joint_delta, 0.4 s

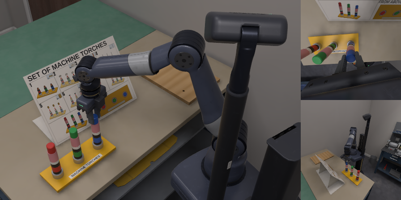R joints -44 32 74 0 73 18, 411 336 174, 1 1 -100, 44 -90 0, 27. Torso joints 520. Base. Camera -514 693 1147, 62 -40 -67, -54 -84 0

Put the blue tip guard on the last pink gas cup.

R500499503500498500511 B500500500
